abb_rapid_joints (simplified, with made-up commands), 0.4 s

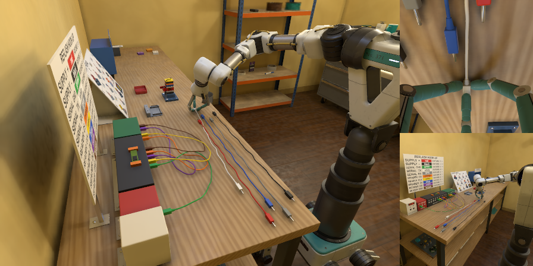R joints 63 76 -77 113 54 -98 72, 479 -574 16, -3 -50 -86, 84 -48 25, 13, tips 0 -12 199, 12 7 200, -11 6 200. Torso joints 316. Base. Camera 836 505 567, -28 -80 -53, -94 33 0
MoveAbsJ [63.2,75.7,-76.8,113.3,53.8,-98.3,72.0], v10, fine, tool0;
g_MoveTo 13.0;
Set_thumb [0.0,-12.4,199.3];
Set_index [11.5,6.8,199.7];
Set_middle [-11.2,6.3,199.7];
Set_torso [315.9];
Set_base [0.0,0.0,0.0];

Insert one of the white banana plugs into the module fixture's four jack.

MoveAbsJ [64.9,75.5,-75.4,115.0,55.1,-101.3,71.4], v40, fine, tool0;
g_MoveTo 0.0;
Set_thumb [0.0,-5.9,197.2];
Set_index [2.3,0.2,195.7];
Set_middle [-2.8,1.1,196.4];
Set_base [0.1,0.1,0.0];
